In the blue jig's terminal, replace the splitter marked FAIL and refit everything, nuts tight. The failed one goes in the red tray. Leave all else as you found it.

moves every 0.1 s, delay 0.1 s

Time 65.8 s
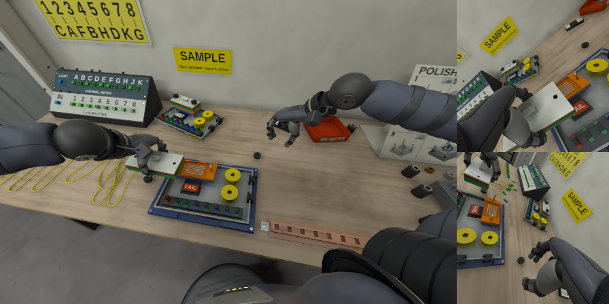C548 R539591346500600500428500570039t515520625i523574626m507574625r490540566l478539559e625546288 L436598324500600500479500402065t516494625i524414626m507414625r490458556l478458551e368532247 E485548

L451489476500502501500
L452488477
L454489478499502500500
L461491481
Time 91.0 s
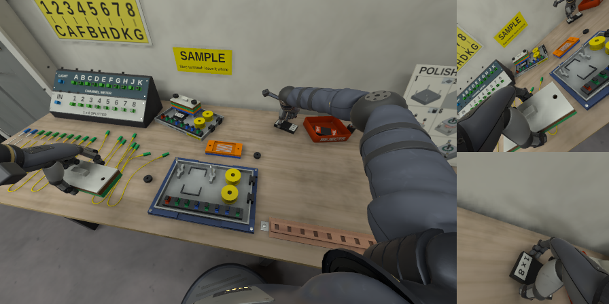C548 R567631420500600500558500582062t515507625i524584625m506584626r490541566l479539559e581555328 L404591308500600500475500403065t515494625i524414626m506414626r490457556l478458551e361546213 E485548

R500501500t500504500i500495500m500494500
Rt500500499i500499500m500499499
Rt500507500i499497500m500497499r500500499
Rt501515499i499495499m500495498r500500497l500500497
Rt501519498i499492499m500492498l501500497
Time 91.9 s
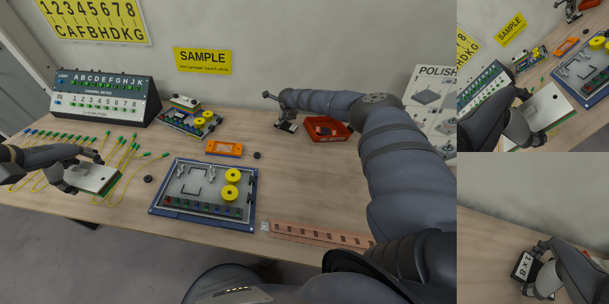C548 R567631420500600500558500582055t515510624i524580625m507581625r490540561l479540555e581555328 L404591308500600500475500403065t515494625i524414626m506414626r490457556l478458551e361546213 E485548

Ri499490499r500500497l500500498
hold
Rr500501498l500501498
R500499500
R500493500
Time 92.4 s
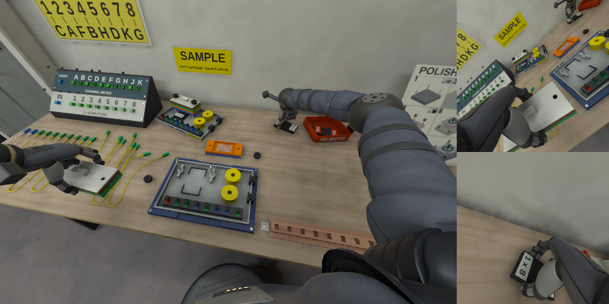C548 R567631420500600500558500582055t515510624i524580625m507581625r490541558l479541552e581555328 L404591308500600500475500403065t515494625i524414626m506414626r490457556l478458551e361546213 E485548

R499484499r499501499l500501499
R499473499500494500500
R498465498500487500500
R496460495500484500500r500501499e520477489
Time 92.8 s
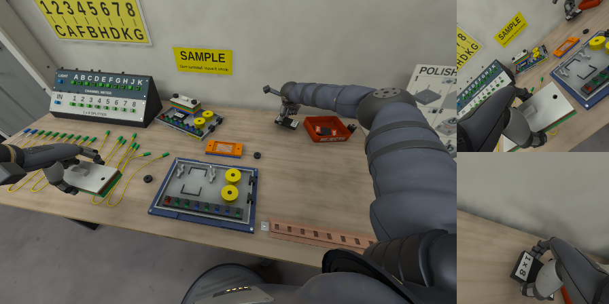C548 R566621419500600500550500587055t515510624i524580625m507581625r490542557l478542551e585550326 L404591308500600500475500403065t515494625i524414626m506414626r490457556l478458551e362546213 E485548

R492459491500482500500
R485463486500482500500
R477471480499482500500
R470483474499482500500
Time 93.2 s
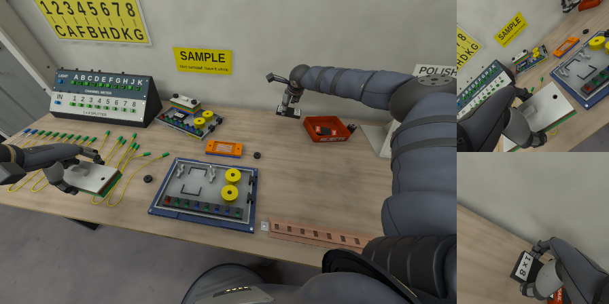C548 R560605413500600500525500597055t515510624i524580625m507581625r490543556l478542551e594542321 L404591308500600500475500403065t515494625i524414626m506414626r490457556l478458551e361546213 E485548

R466492469500482500500
R463497467500482500500e511493491
R461499466499482501500
R460500465499482501500
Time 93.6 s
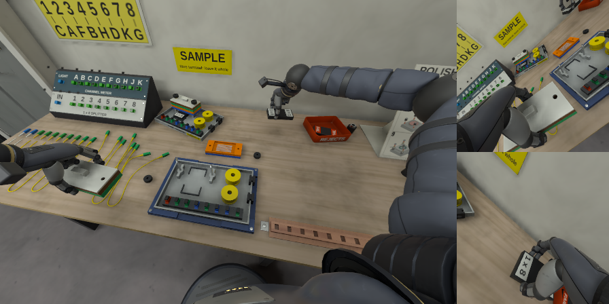C548 R544603399500600500498500600055t515510624i524580625m507581625r490543556l478542551e600539316 L404591308500600500475500403065t515494625i524414626m506414626r490457556l478458551e361546213 E485548

R460500464500482500500
R461500465500482500500e500496499
R461500465499482500500
R460500465499482500500
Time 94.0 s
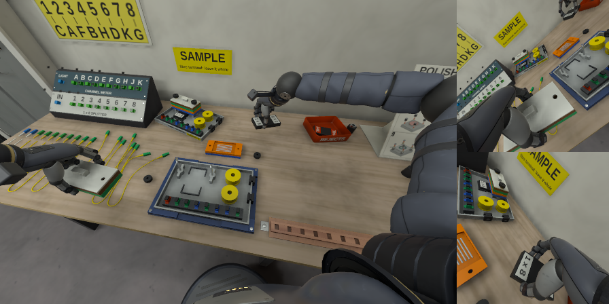C548 R527603383500600500470500595055t515510624i524580625m507581625r490543556l478542551e600538316 L404591308500600500475500403065t515494625i524414626m506414626r490457556l478458551e361546213 E485548

R460500465500482501500
R460500465500482501500e492496505
R461499465499482500500e488494507
R461499465499482500500e486494508
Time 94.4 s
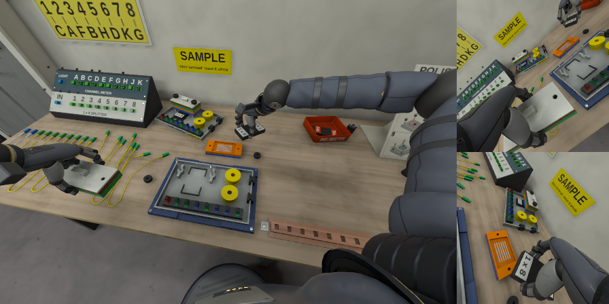C548 R509603368500600500445500584055t515510624i524580625m507581625r490543556l478542551e596537318 L404591308500600500475500403065t515494625i524414626m506414626r490457556l478458551e361546213 E485548

R460500465500482500500
R460500465500482500500
R461500465499483500500
R461499465500482501500e476496511
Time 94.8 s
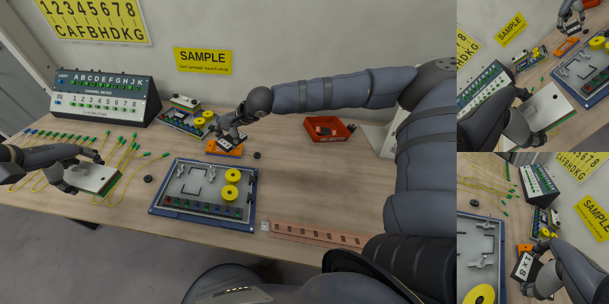C548 R492603352501600500425500566055t515510624i524580625m507581625r490543556l478542551e588536323 L404591308500600500475500403065t515494625i524414626m506414626r490457556l478458551e361546213 E485548

R460499465500482501500e473495511
R460500464500482500500e470497512
R461501465500482500500e468498511
R465504469500482500500e469499509
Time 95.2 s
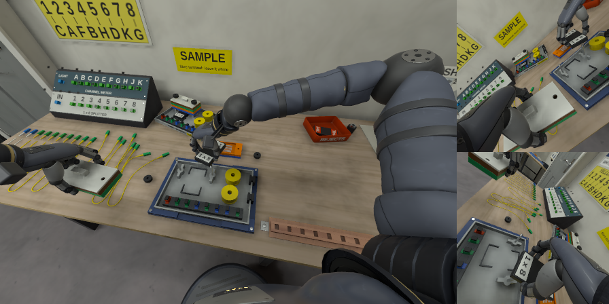C548 R475604336500600500410500543055t515510624i524580625m507581625r490543556l478542551e575534328 L404591308500600500475500403065t515494625i524414626m506414626r490457556l478458551e361546213 E485548

R469509472499482501500e472503508
R478519480500483501500e478512508
R487528488500486500500e484517507
R495530495500492500500
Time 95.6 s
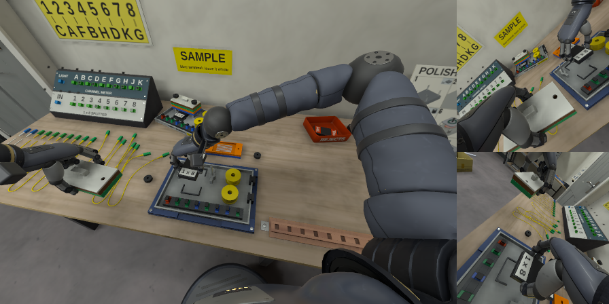C548 R465611327500600500402500519055t515510624i524580625m507581625r490543556l478542551e564538331 L404591308500600500475500403065t515494625i524414626m506414626r490457556l478458551e362546213 E485548

R499528499
R500523500
R500518499
R501509500
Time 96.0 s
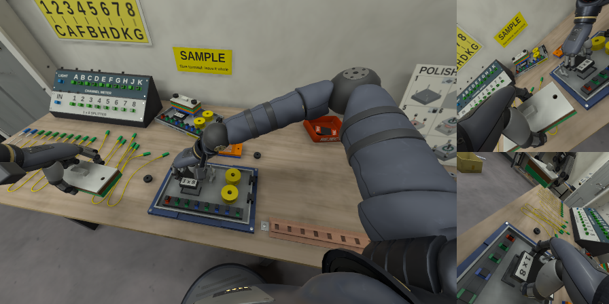C548 R464622327500600500401500517055t515510624i524580625m507581625r490543556l478542551e563545332 L404591308500600500475500403065t515494625i524414626m506414626r490457556l478458551e361546213 E485548

R501503500
Lt501482499i499508499m500509499
hold
R500499500
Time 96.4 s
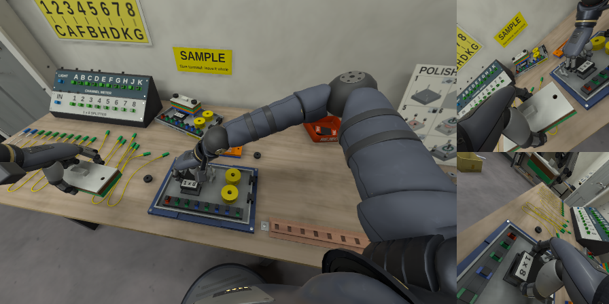C548 R464623327500600500401500517055t515510624i524580625m507581625r490543556l478542551e563546332 L404591308500600500475500403065t516494625i523414625m506414626r490457556l478458551e361546213 E485548

hold
hold
R499504500503500494500
R499508500505500488500
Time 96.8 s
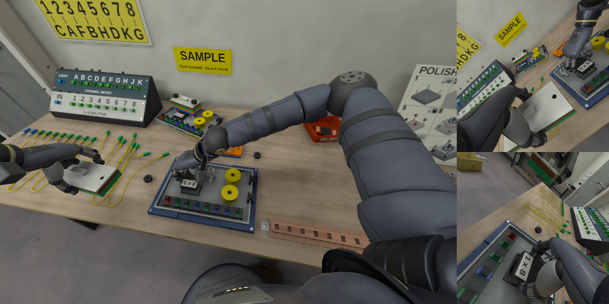C548 R464623327503600502401503517055t515510624i524580625m507581625r490543556l478542551e560545332 L404591308500600500475500403065t516494625i523414625m506414626r490457556l478458551e361546213 E485548

R499509500504500491500
R499508500
R501506499
R501503497
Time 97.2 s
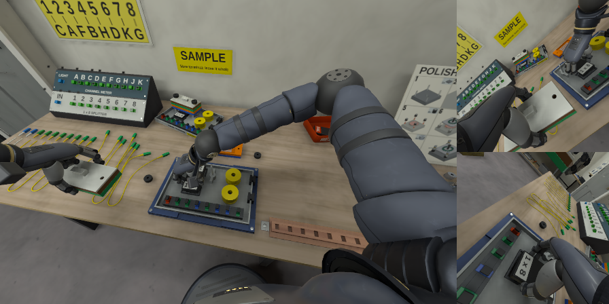C548 R464627327511599505402510517055t515510624i524580625m507581625r490543556l478542551e556545333 L405591308500600500475500403065t516494625i523414625m506414626r490457556l478458551e362546213 E485548

R500501497499500500500t500518498m499491499
R499500498498500500500e499498500
R499501500495500501500e501499500
R500502501493500502500
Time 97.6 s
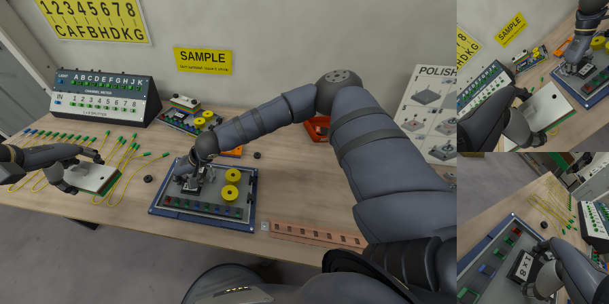C548 R464628326511599501402510517055t515510624i524580625m506581626r490543556l478542551e556545333 L405591308500600500475500403065t516494625i523414625m506414626r490457556l478458551e362546213 E485548

R499501501495500501500
R498500500
R498500500500500502500
R499501500500500504500
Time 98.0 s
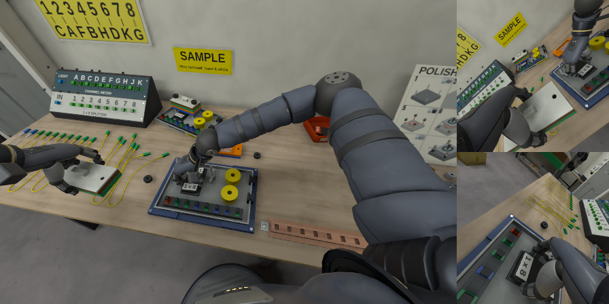C548 R463628327509600497402509517055t515510624i524580625m506581626r490543556l478542551e556546333 L405591308500600500475500403065t516494625i523414625m506414626r490457556l478458551e362546213 E485548

R502501500502500506500
R503501500503500508500
R503501500502500505500
R502502500
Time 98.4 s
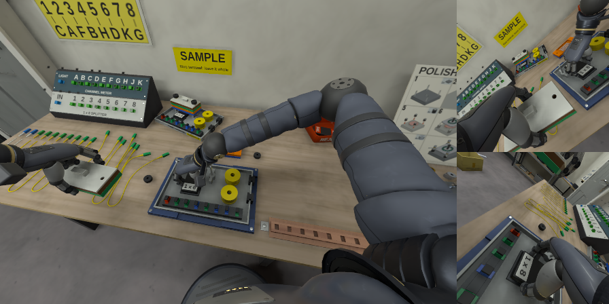C548 R464629327500600500401500517055t515510624i524580625m506580626r490543556l478542551e561550333 L404591308500600500475500403065t516494625i523414625m506414626r490457556l478458551e361546213 E485548

R501501500
hold
hold
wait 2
Rt500509500i500495500m500495500
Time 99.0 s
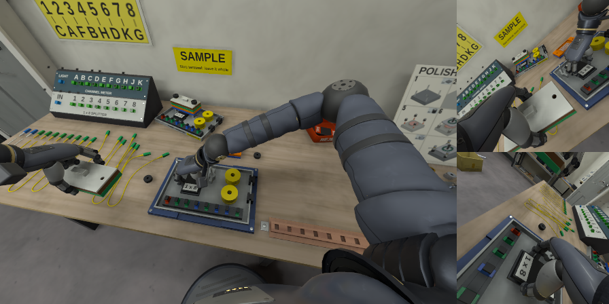C548 R464629327500600500401500517057t515509624i524580626m506581626r490543556l478542551e562550333 L404591308500600500475500403065t516494625i523414625m506414626r490457556l478458551e361546213 E485548

R500501500t500501500i500500501m500499500
Rt500499500i500502500m500501500
Rt500498500i500503500m500503500
R500501500500500500500t500497500i500504500m500504500
R500501500t500495500i500508500m500507500r500499502l500499501
Rt500497500i500509500r500499504l500500503
Rt500499500i500507499l500498505
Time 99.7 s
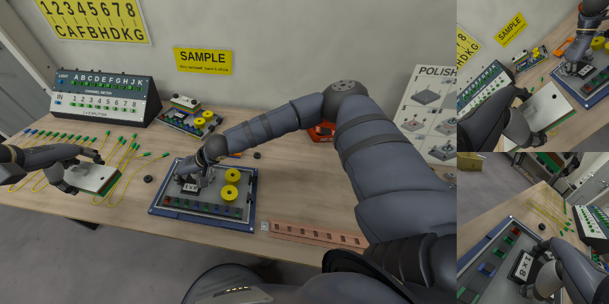C548 R464630327500600500401500517067t515505624i524587626m506587626r490542557l478541552e562550333 L404591308500600500475500403065t516494625i523414625m506414626r490457556l478458551e361546213 E485548

R500498500t500497500i500505500m500504500r500499506l500499503
R500491500t500493500i500507500m500508499l501498504
R500482500i500505500r500499505e502485499
R500475500r500500502l501499503e503480498
